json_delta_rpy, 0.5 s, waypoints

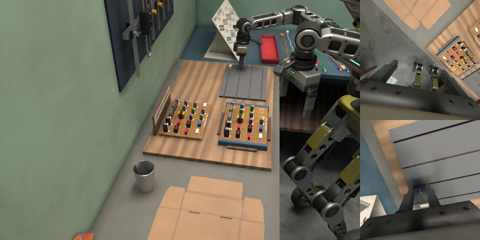R 278 -533 53, 0 0 -100, 52 85 0, 29. L 490 191 326, 0 0 -100, 0 -100 0, 110. Base. Camera 1054 882 905, -23 -76 -60, -95 32 -3

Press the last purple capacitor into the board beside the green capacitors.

{"right": {"position": {"x": 0.0, "y": 0.0, "z": -6.0}, "grip": 0.00}, "left": {"position": {"x": 1.2, "y": -0.9, "z": -0.6}}}
